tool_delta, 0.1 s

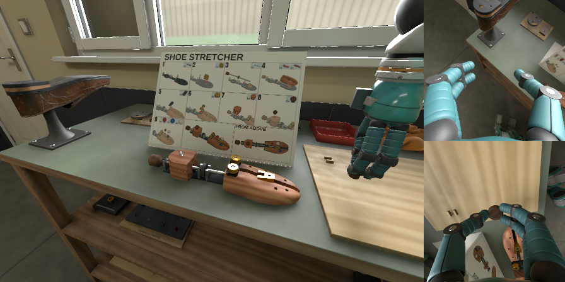R 274 178 250, 0 100 -1, -48 -1 -88, 17, tips 0 -17 145, 12 17 146, -12 17 146. L -395 -4 263, -23 79 58, 93 0 37, 69, tips 0 44 145, 12 -43 147, -12 -43 147. Base. Head -7 28. Camera 256, 0 46 89, 100 0 0

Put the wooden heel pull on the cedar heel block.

R496500490500500498485t500510496i500491497m500492497 L500500500500500500501t500500500i500500500m500500500 B500500500 E500500
